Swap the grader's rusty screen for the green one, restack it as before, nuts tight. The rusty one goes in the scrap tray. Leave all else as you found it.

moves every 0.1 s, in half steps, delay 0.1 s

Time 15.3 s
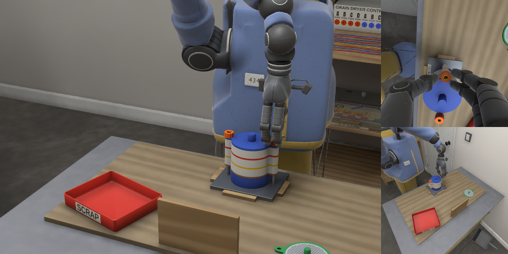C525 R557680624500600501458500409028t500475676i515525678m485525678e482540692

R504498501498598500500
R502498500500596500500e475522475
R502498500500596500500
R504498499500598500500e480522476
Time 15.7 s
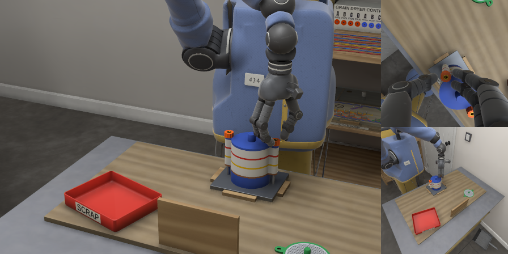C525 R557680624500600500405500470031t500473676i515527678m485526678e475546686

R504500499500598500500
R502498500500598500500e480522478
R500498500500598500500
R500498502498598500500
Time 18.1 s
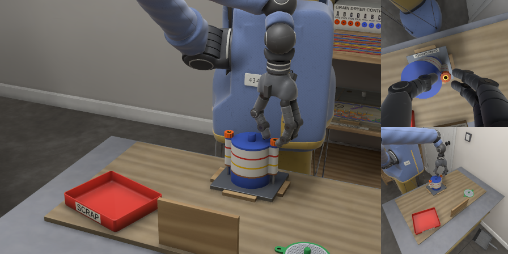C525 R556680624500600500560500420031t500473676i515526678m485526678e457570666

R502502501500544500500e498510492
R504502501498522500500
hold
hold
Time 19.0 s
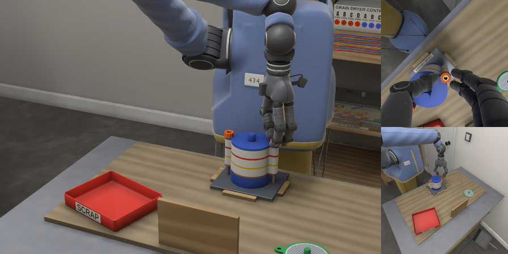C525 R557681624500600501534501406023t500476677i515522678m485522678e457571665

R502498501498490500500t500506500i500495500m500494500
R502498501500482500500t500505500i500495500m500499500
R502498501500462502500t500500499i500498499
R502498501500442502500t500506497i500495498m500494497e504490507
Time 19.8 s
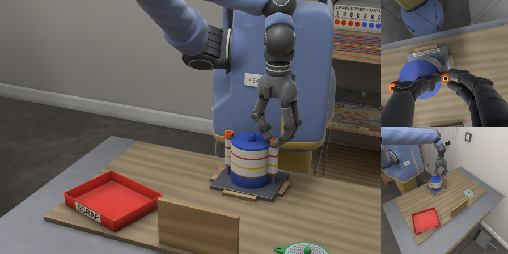C525 R556681624500600501582500443014t500481676i515517678m485518678e459568667

R502498500500406500500
R504498501500406500500e509484512
R504498501500406500500
R504498501498408500500e511484512
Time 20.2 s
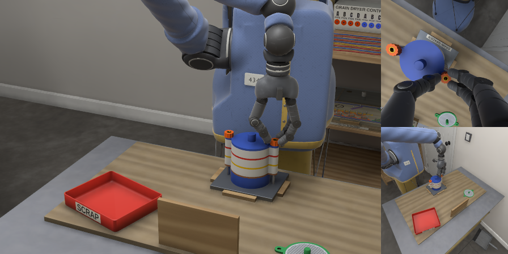C525 R556681623500600501598500521013t500481676i515516678m485517678e461563671

R504498501500408500500
R506498501500406500500e512484514
R504498501500404500500
R507498502500402500500e514482515
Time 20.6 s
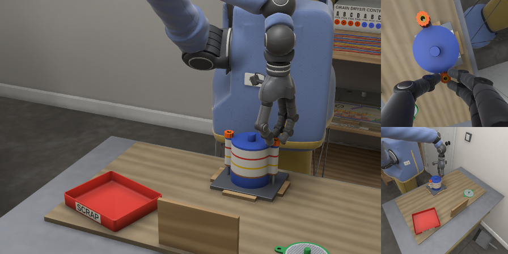C525 R556681623500600500567500574013t500481676i515516678m485517678e463560674

R507498502500402500500
R505498503500402500500
R505498505500404500500e516482515
R505498505500402502500
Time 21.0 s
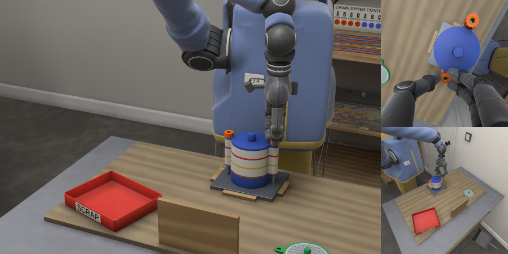C525 R557681623500600500499500600013t500481676i515516678m485517678e466556677

R507498504500402502500e518480516
R505498505500404500500
R506498507500404500500e514482517
R504500507500402500500e521480518
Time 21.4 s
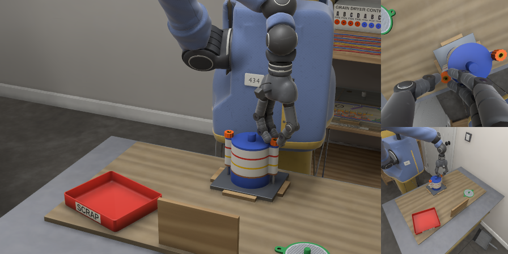C525 R557681623500600500425500566013t500481676i515516678m485517678e472549683

R504500507500402502500e521482518
R504500507502404501500e518484516
R501500506502402500500e518484516
R501500506500402500500
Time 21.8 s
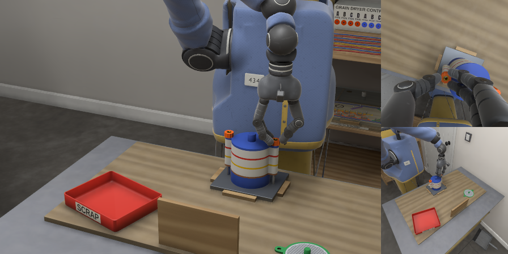C525 R557681623500600500400500507013t500481676i515517678m485517678e476546686

R501500506500402500500
R501500506500404502500e523484517
R501500506500402502500
R501500504500402500500e525482519
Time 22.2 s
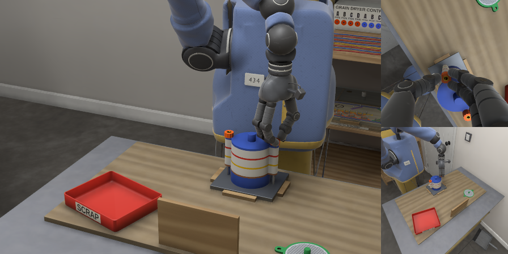C525 R557681624500600500429500430013t500482676i515517678m485518678e482541692

R499500504500408500500
R501496504500430500500e502498501
R500494502500454500500e483512488
R500494502500478500500
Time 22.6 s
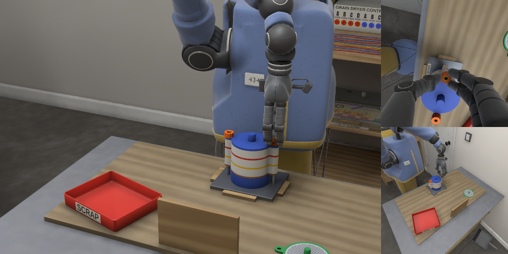C525 R557680624500600500481500402013t500482676i515517678m485518678e483539693

Rt500511496i500492497m500488496
Rt500513495i500491497m500487496
Ri500490496m500486495
R502494501500500500500
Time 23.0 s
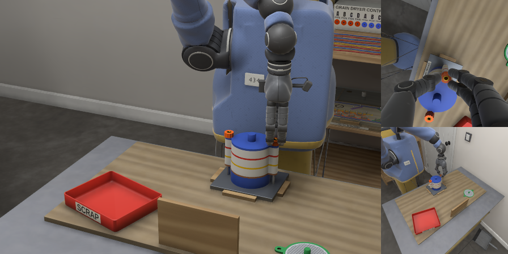C525 R557680624500600500487500401013t500482676i515517678m485518679e482540693

R502492501
R502490501
R502486501
R502482501
hold
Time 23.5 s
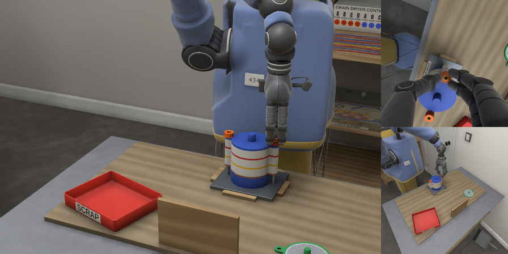C525 R557679624500600501487501401011t500483676i515515677m485517679e482539694

Rt500507497i500494498m500491497
hold
Rt500501500i500498500m500491497
Rt500502499i500497499m500491496
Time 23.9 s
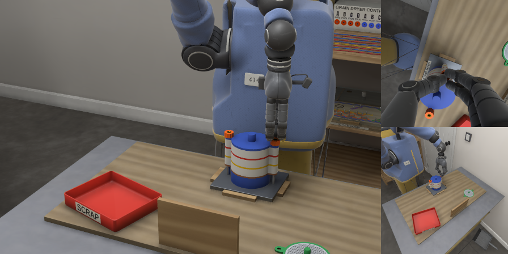C525 R557678624500600500487500401000t500494672i515509675m485513677e482539694

hold
Ri500498499
hold
hold
hold
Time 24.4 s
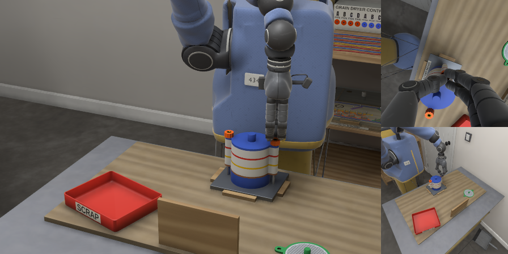C525 R557678624500600500487500401000t500495671i515508675m485513677e482539694

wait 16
Rt500501500i500499500m500492497
Rt500494502i500505501m500498498
R505498505500502500500t500484504i500513503m500508500
Rt500479505i500517503m500513501
Rm500513501
R500500502500502500500m500508501
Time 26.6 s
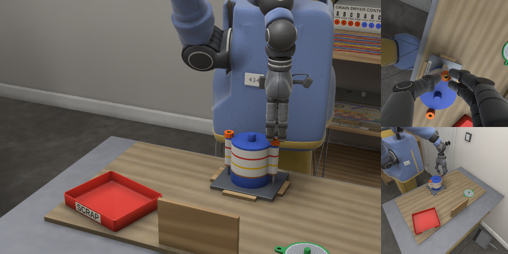C525 R557678624500600500487500401021t500478676i515521677m485521678e482539694

R500500500500508500500m500503500
R502498500500512500500
R502498501500522500500t500499500
R503498503500536502500
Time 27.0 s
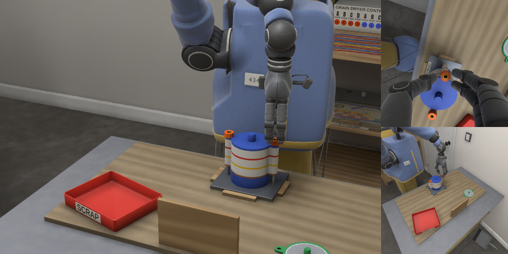C525 R557678624500600500476500403031t500473677i515525678m485526678e481540694

R502498501500560500500
R504498501500586500500
R504500501500596500500
R504500499500598500500e480522476
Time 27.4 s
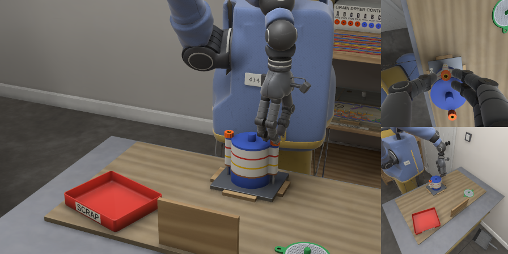C525 R557678624500600500427500432031t500472677i515526678m485526678e476544689

R504500499500598500500
R504498501500598500500
R502500501500598500500e482522476
R502500500500598500500
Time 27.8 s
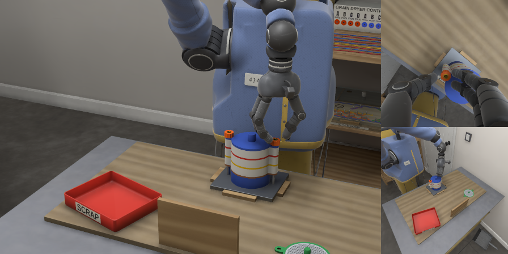C525 R557678624500600501400500501031t500472677i515526678m485526678e472548684

R502500500498598500500
R502500500498598500500e484522477
R502500501500598500500
R502500501500596500500e485524479
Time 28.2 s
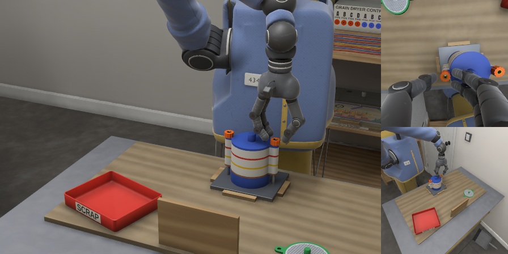C525 R557679623500600500428500569031t500472677i515526678m485526678e468553679

R500500500500598500500
R500500500500600500500e483524479
R500500500500598500500
R500500502500594500500e487522480
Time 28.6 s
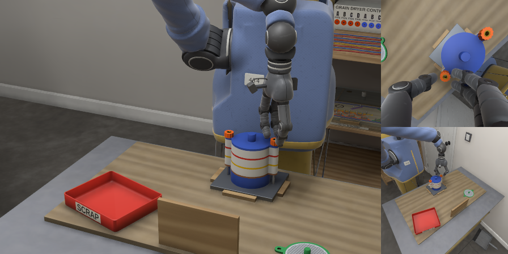C525 R557679623500600500494500600031t500472677i515526678m485526678e464558675

R500500502500592500500
R500500502500594500500e488522482
R500500502500594500500
R503498503500592500500e488520484
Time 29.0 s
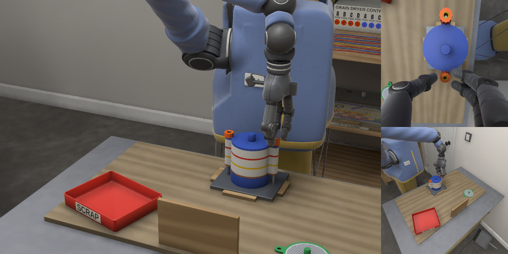C525 R557680623500600500561500579031t500472677i515526678m485526678e461562672

R501500504500592500500
R501500504500592500500e488522484
R500500502500594500500
R503500503500594500500e490520484
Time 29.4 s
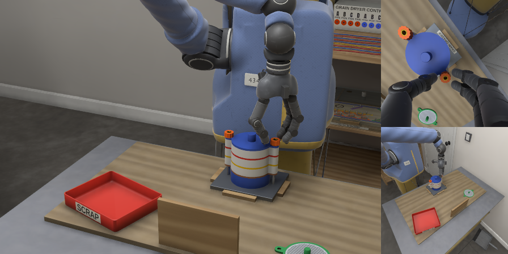C525 R556680624500600500598500519031t500472677i515526678m485526678e459567669

R503500503500592500500
R503500503500592500500e490520486
R503500503500594500500
R503500503500594500500e490520486
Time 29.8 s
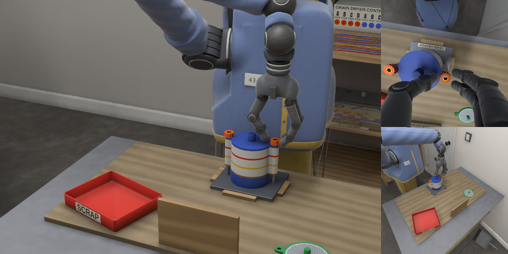C525 R556681624500600500587500450031t500472677i515526678m485526678e457571665

R503500503500594500500
R503500503500590500500e493518487
R504500501500572500500e500498502
R504498501500548500500e506480515
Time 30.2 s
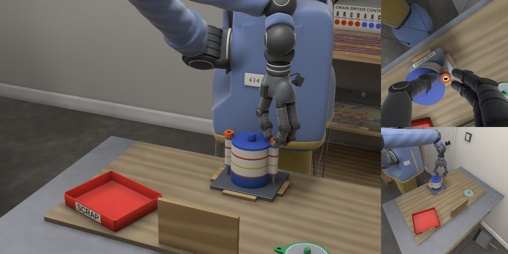C525 R557681624500600501544501410031t500472677i515526678m485526678e457573663

R503496503498524500500
hold
R502498501500500500500
hold
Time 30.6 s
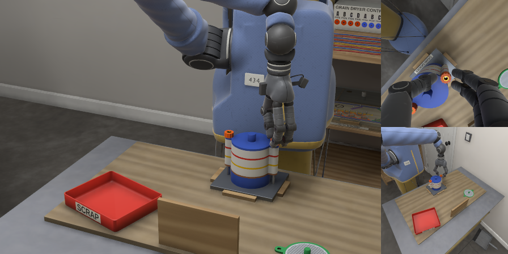C525 R557681624500600500529500404031t500472677i515526678m485526678e458570666

R502498501500500500500
hold
R502498501t500506500i500495500m500495500
hold
R502498501500498500500t500506500i500495500m500495500
R502498501500496500500t500506500i500495500m500495500
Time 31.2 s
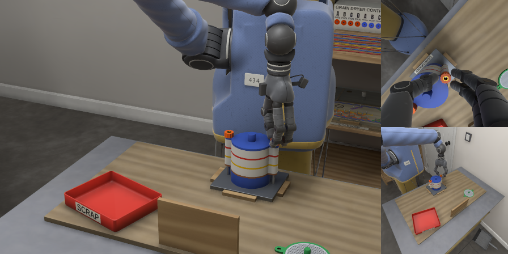C525 R557681624500600500529500404024t500476677i515522678m485523678e458571666

R502498501500492500500t500506500i500495500m500495500
R502498501500486500500t500501500i500495500m500495500
R502498500500474500500t500503498i500498499m500498499e499494506
R502498500500456500500t500509497i500495498m500495498
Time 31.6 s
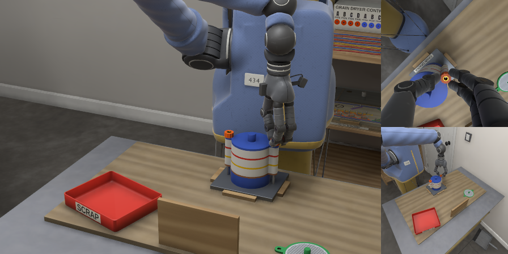C525 R557681624500600500535500406017t500480678i515519679m485519679e458570666

R500498502498436500500t500515494i500492496m500492496
R500498502498420500500t500517493i500490496m500490496e505486511
R502498500500410502500i500490496m500489496
R502496500500406502500t500515494e509482512
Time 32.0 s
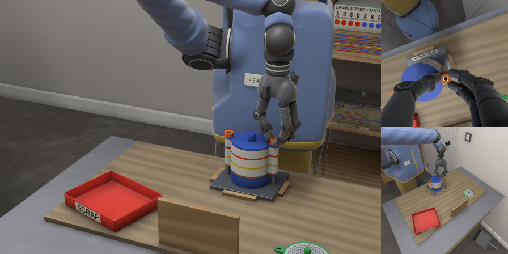C525 R556681624500600500573500432014t500481677i515517678m485518678e458568668

R504496499500406500500
R504498499500406500500e508484515
R504498499500406500500
R504496501500406500500e512482514
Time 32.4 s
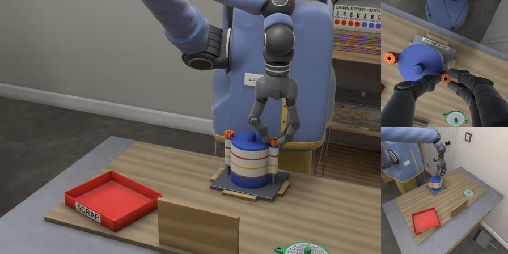C525 R556681624500600500600500497014t500482676i515517677m485518678e461564671

R504498501500408502500
R506498501499406502500e513482513
R506496501500406500500
R507496502500408500500e512482514
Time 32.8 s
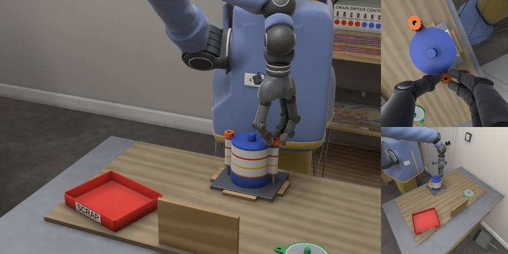C525 R556681623500600500577500564014t500481676i515517677m485518678e464559674

R507498502500404500500
R507498502500402500500e516480517
R507498502500402500500
R507496504500402500500
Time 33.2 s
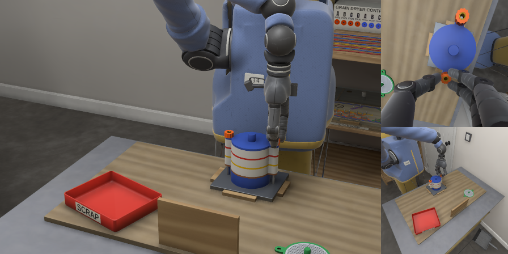C525 R557681623500600500506500600014t500481677i515517677m485518678e468554679

R505498505500402502500e518480516
R505498505500402500500
R506498507500402500500e519480518
R504498507500404500500e521478520
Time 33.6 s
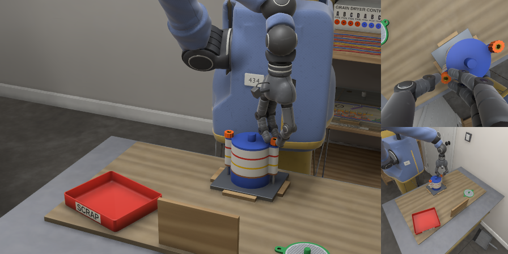C525 R557681623500600500443500582014t500481676i515517677m485518678e471550682

R504498507500402500500e521480520
R504498507500402500500e519484518
R503498505500402500500e521482518
R501498506500402500500
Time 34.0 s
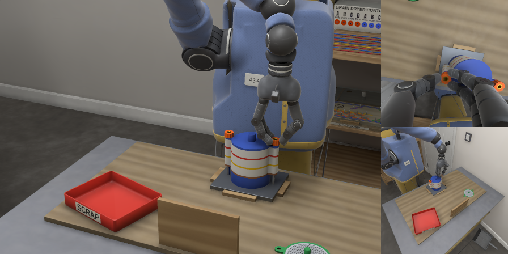C525 R558681623500600500401500513014t500481676i515517677m485518678e477544688

R501498506500402500500
R501498506500402500500e524484521
R501498506500402502500
R501498504499402502500
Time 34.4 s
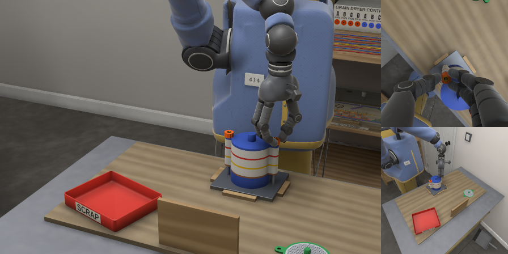C525 R557681624500600500419500442014t500482676i515517677m485518678e483540693

R499498504500404500500e521484518
R499498502500412500500
R500494502500436500500e495502497
R500492502500460500500e476512487
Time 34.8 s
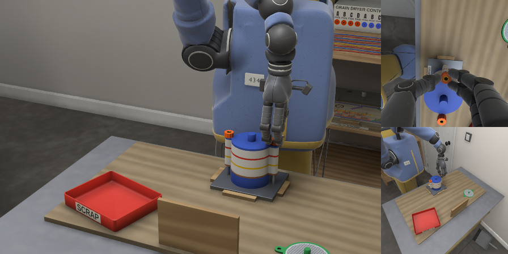C525 R557681624500600500468500405014t500482676i515517677m485518678e487537696

Re483510490
R502494501500496500500
hold
hold
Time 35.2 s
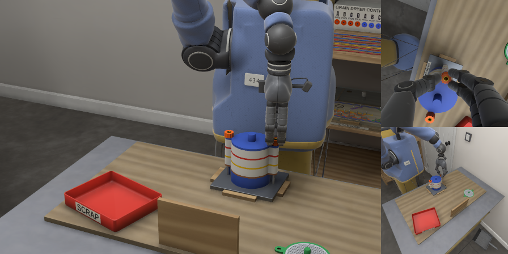C525 R557680624500600500486500401014t500482676i515517677m485519678e484539694

R502498501t500509497i500494499m500493498
R502500501500504500500t500502500i500499500m500499500
R502500501500508500500t500499500i500501500m500501500e491510488
R502500501500512500500t500498500i500503500m500502500e481516480
R502498501500522500500t500497500i500504500m500503500e471522474
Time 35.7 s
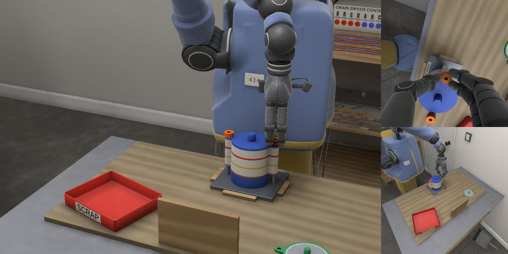C525 R557681624500600500483500401016t500481677i515518678m485520678e483539693

R502496501500536500500t500493500i500507500m500506500
R502496500500562500500i500508500m500507500
R504496501500586500500i500505500m500504500
R504498501500596500500i500502500
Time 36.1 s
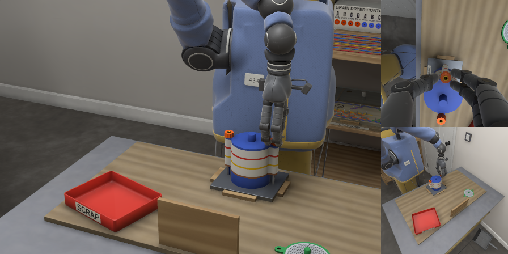C525 R557680624501600500454501411028t500475677i515524678m485525678e477543689

R504498499500600502500
R504498499500600502500e484522477
R504498501500598500500
R502498501500598500500e480520478
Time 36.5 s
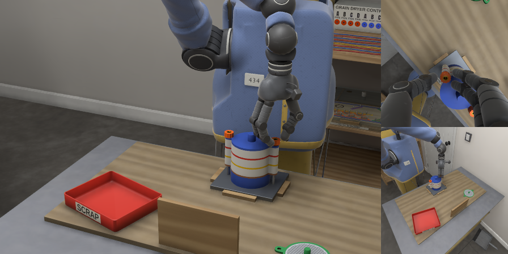C525 R557680623500600500406500466031t500473677i515526678m485527678e473548684

R500498500500598500500
R502498500498598500500
R502500500500598500500e485522481
R502498500500598500500
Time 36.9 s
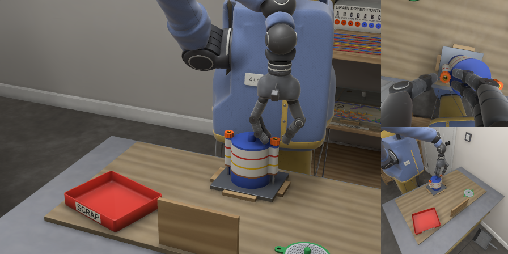C525 R557680623500600500408500540031t500473677i515526678m485527678e468553679

R502498501500594500500
R502498501500594500500e483522481
R500498500500594500500
R500496500500594500500
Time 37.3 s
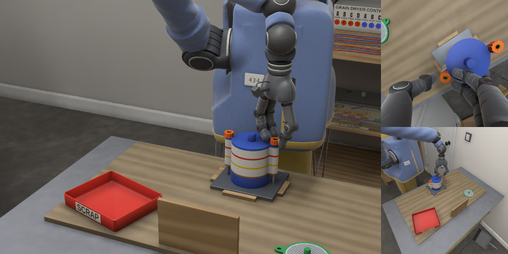C525 R557680623500600500467500594031t500473677i515526678m485527678e464558675

R500498502500594500500e486520483
R500498502500596500500
R500498502500594500500e488520484
R500498502500592500500
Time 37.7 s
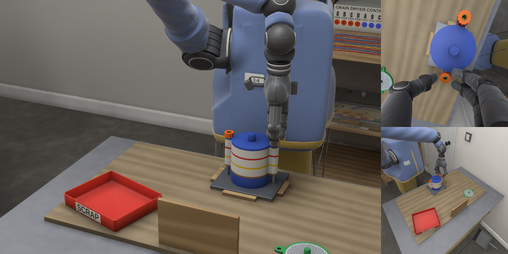C525 R557680623500600500529500596031t500473677i515526678m485527678e462562672

R501498504500592500500e497506497
R503498503500588500500
R503496503500588500500e494512491
R500498502500590500500
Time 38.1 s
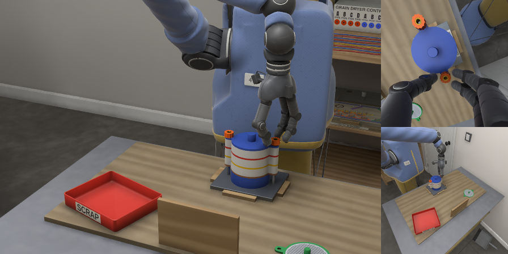C525 R557680623500600500588500547031t500473677i515526678m485527678e460565670

R501498504500594500500e488520484
R503500503500594500500
R503498503500594500500e490520486
R503498503500594498500
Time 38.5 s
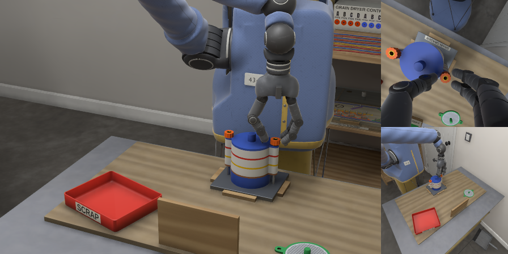C525 R556680624500600500598500478031t500473677i515526678m485527678e458569667

R503498503500594500500e491520488
R503498503500594500500
R505498503500594500500e492518485
R504500501500578500500e497506495
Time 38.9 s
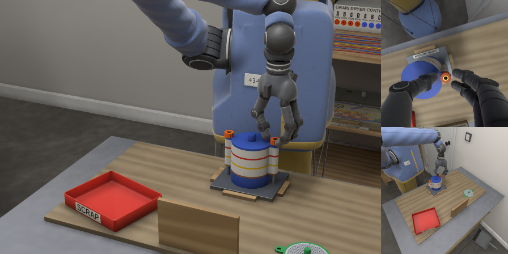C525 R557680624500600500559500419031t500473677i515526678m485527678e457572664

R504502501500550500500e501496504
R503500503500524500500
hold
hold
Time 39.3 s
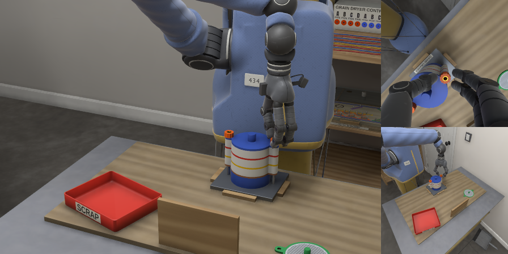C525 R557681624500600500530500404031t500473677i515526678m485527678e457572665

hold
Rt500506500i500495500m500494500
R502498501500498500500
R500498502500496500500t500506500
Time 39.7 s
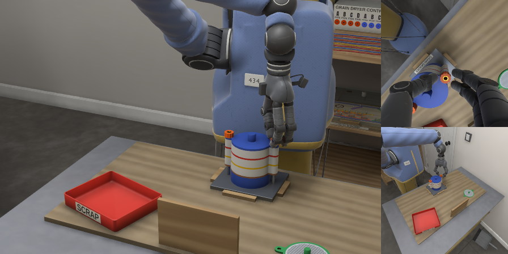C525 R557681624500600500530500405024t500477677i515523678m485523678e457572665

R500498502500494500500t500506500i500495500m500494500
R502498501498490500500t500506500i500495500m500494500
R502498501498482500500t500501499i500495500m500494500
R502498501500462500500t500504498i500498499m500498499e501494504
